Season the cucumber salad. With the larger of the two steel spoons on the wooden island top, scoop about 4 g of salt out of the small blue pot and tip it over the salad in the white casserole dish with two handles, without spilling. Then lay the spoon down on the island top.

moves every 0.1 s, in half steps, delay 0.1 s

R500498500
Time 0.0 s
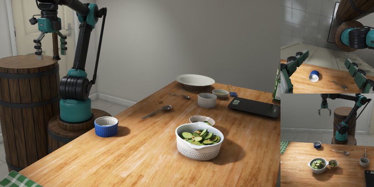C520 R408569536500600500551500586116

R505500502
R516502501500500500491
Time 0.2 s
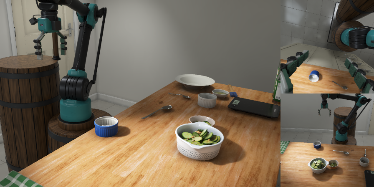C520 R409569536500600500551500586116

R543510497500498500500
R577520493500496500481
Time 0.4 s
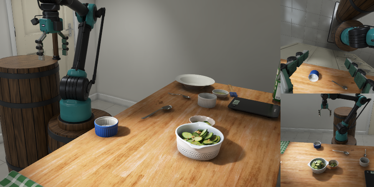C520 R413570535500600500550500586116

R598526492500492500500
R607530492499486498500
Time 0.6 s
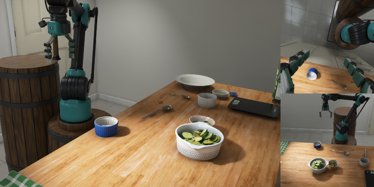C520 R423573534499600500548501588101

R611530490501480497485
R617532489501476497500
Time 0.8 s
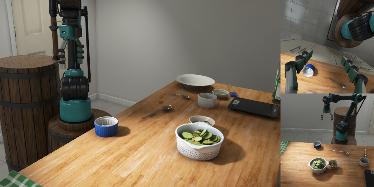C520 R435576533499600500542501591092

R622536489500470496483
R622538489500462496500
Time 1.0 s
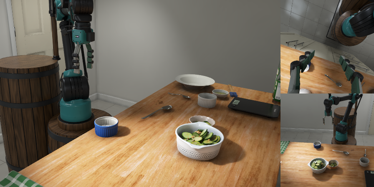C520 R448580532499600500532501595081

R619538488501458497483
R615538490501454497500
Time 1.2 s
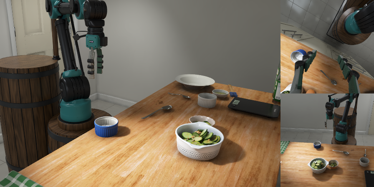C520 R461585531498600500517500599070

R611540490501450497482
R606540490501448497500
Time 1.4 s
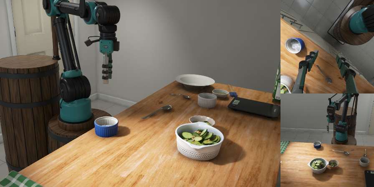C520 R473589530498600500499500600059

R603540492501446497481
R598542492500444496500
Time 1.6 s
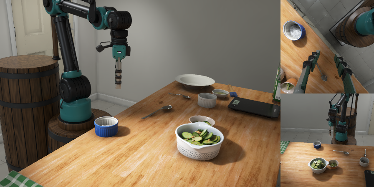C520 R484594529498600500479500598047

R596546491501444497500
R594548492501444497500
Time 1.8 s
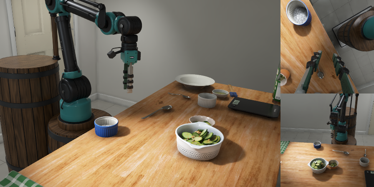C520 R494599528499600500459500591040

R589552492501448497500
R581556493501458497500
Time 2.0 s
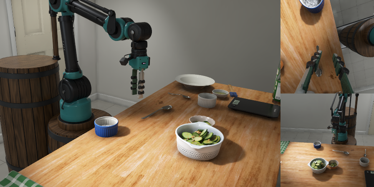C520 R504605527499600500442499582040

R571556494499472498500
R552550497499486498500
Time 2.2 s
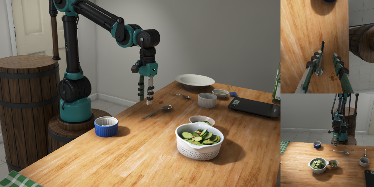C520 R512611526499600500433500574040

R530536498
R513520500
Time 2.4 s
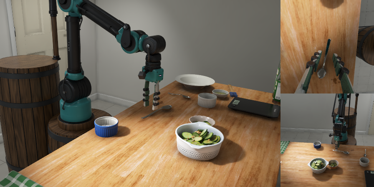C520 R516616526499600500432500573040

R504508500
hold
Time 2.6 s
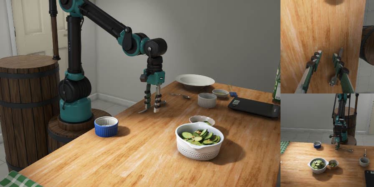C520 R516617526500600500432500573040

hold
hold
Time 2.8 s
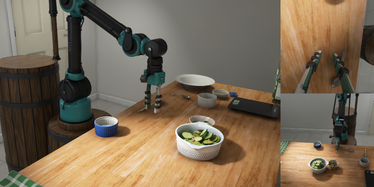C520 R516617526500600500432500573040

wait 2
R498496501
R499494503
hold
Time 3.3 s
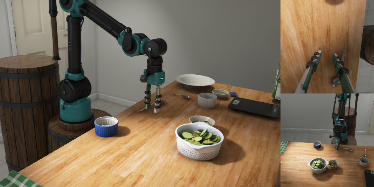C520 R516617526500600500432500573040

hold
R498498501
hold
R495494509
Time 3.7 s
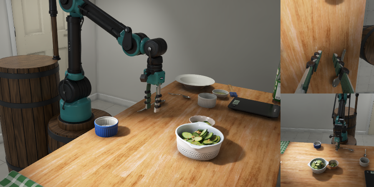C520 R516616526500600500432500573040

R494488519
R486486545500498500500
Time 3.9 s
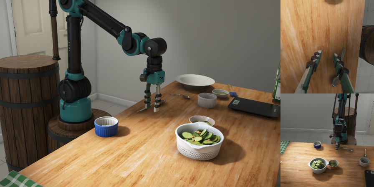C520 R516616528500600500432500573040

R481490570500496500486
R478506578
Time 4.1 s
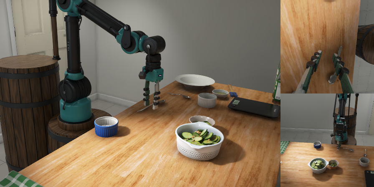C520 R514615535500600500431500572040

R480524568500498500484
R487532542
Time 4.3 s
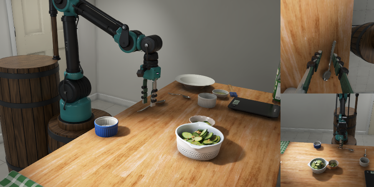C520 R512617542500600499430501572028

R495532516
R499522503
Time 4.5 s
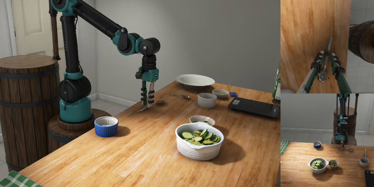C520 R511621544500600499430501572024

R500510500
R500502500
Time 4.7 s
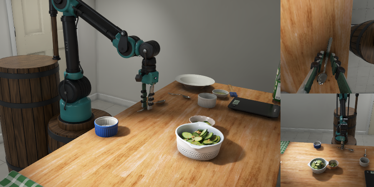C520 R511622544500600500430500572024

hold
R498498501500500500476
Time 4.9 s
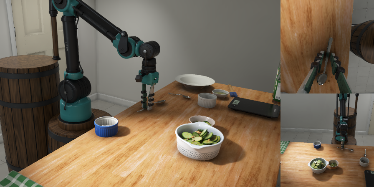C520 R511623544500600500430500572024

hold
hold
hold
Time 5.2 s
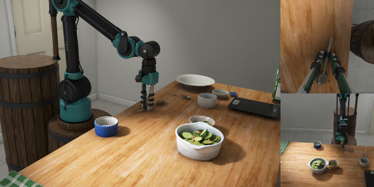C520 R511623544500600500430500572020

hold
hold
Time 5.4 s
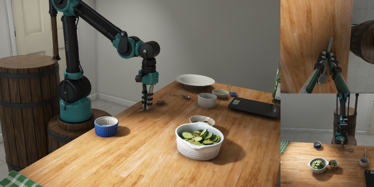C520 R511623544500600500430500572010

hold
hold
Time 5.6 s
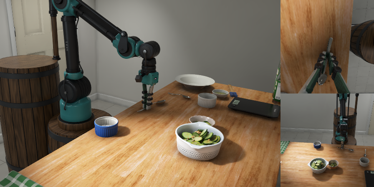C520 R511623544500600500430500572009

R500488500
R496474496
R482448478501498502500
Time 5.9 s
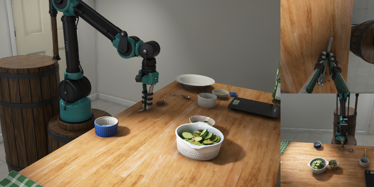C520 R511621544500600500430500572009

R470428457502496504500
R461424430504488512500
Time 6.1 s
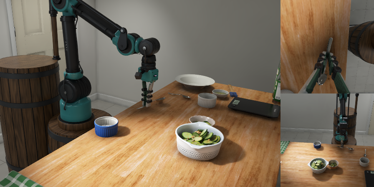C520 R509615541499600500429499571009

R456432410502478521500
R455442400502472530500
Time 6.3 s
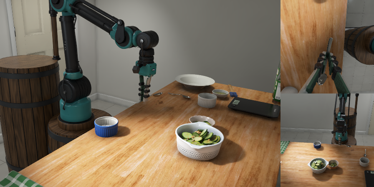C520 R505607533494600502426494567009

R458448398501470538500
R462454396499468543500
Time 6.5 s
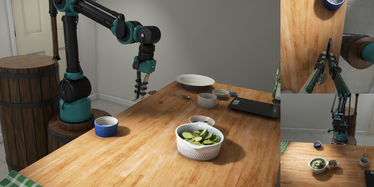C520 R500601522483598501420485558009

R463458398495468545500
R462464401492468546500
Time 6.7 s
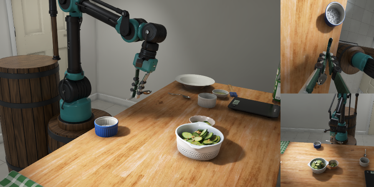C520 R496597511468595498417472549009

R463466402488470548500
R462470405484470548500
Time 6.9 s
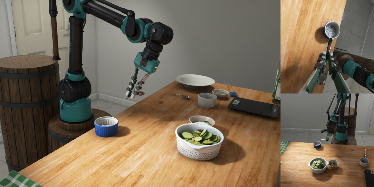C520 R492593500453588491418460540009

R461474408479472548500
R457480408473476549500
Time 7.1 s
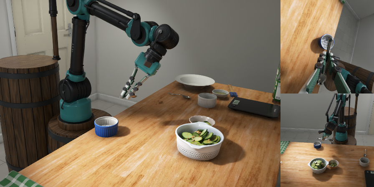C520 R488590490440578481422448534009

R453486409469480546500
R450494417468486540500
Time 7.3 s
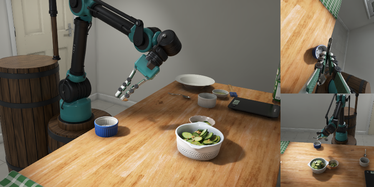C520 R483589480430564468429439534009

R451502428471492532500
R460514446480500523500
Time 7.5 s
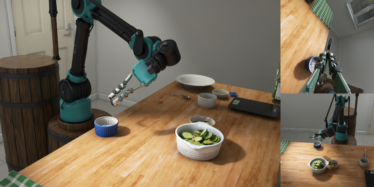C520 R478589471424550459436434538009

R472520465487504513500
R485516483
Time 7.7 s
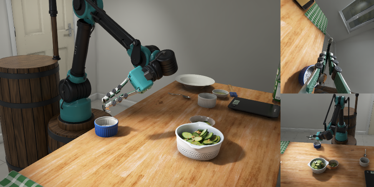C520 R474591466420542457441432543009

R494508496
R498502501
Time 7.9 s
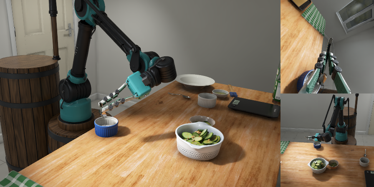C520 R473592464419540457442432545009

hold
hold
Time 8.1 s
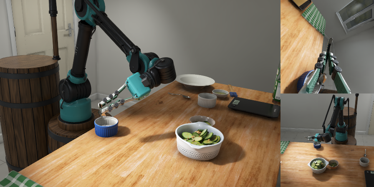C520 R472593464419540456442432545009

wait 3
R502498504
hold
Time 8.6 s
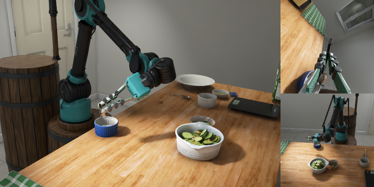C520 R473593464419540456442432545009

hold
hold
R496516502500502504500
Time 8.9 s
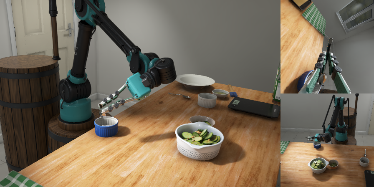C520 R473593464419540456442432545009

R496536502499504507500
R498540501499504507500
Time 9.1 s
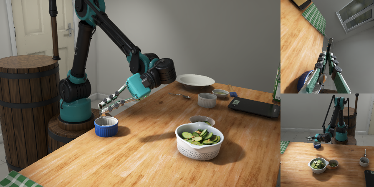C520 R472596464418538457444431545009

R498534501500504504500
R498526501
